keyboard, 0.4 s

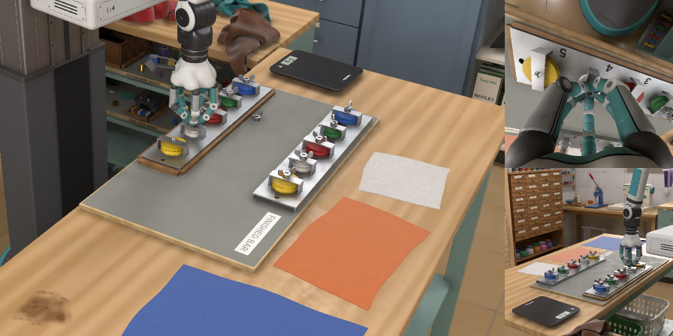R -74 924 1683, 0 100 0, 88 -1 47, 12, tips 0 -12 145, 11 -5 145, 9 12 146, -9 13 146, -12 -6 145. Camera 997, 4 53 85, 100 -7 0

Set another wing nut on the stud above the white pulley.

> r1 w3 e44 x1 thumb 0 12 -9 index -15 5 -13 middle -10 -13 -15 ring 9 -14 -16 little 15 7 -15
